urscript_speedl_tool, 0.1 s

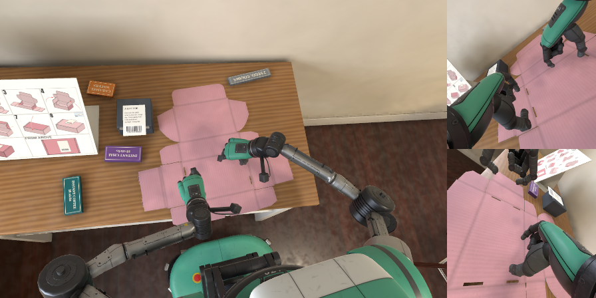R 162 1063 316, 0 100 1, -99 0 12, 43, tips 15 6 125, 15 85 126, 6 43 73, -10 40 65, -21 39 59. L 36 1014 206, -3 99 14, 22 14 -96, 27, tips 16 -18 108, 16 -76 109, 6 -43 74, -10 -40 66, -22 -39 59. Base. Camera 1105, 12 94 32, 99 -13 0

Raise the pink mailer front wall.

speedl(in_tool([-0.005, -0.003, 0.001, 0.08, 0.02, -0.03]), a=5) # right
rq_move(124) # right
set_thumb([0.000, 0.000, 0.000]) # right
set_index([0.000, 0.000, 0.000]) # right
set_middle([0.000, 0.000, 0.000]) # right
set_ring([0.000, 0.000, 0.000]) # right
set_little([0.000, 0.000, 0.000]) # right
speedl(in_tool([0.057, 0.190, 0.080, 0.27, -0.01, 0.00]), a=5) # left
rq_move(178) # left
set_thumb([0.000, 0.000, 0.000]) # left
set_index([0.000, 0.000, 0.000]) # left
set_middle([0.000, 0.000, 0.000]) # left
set_ring([0.000, 0.000, 0.000]) # left
set_little([0.000, 0.000, 0.000]) # left
set_base([0.000, 0.000, 0.00])
